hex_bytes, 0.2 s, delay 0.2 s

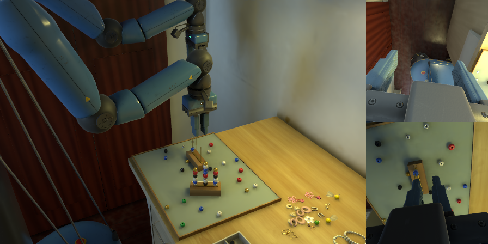R 35 586 928, 0 100 0, 91 0 42, 20. L 37 498 1265, 0 100 0, 37 0 -93, 94. Base. Camera 695, -1 51 86, 100 3 0

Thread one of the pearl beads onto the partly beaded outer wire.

8048628FB800800800CA0800800800800800800000800800800
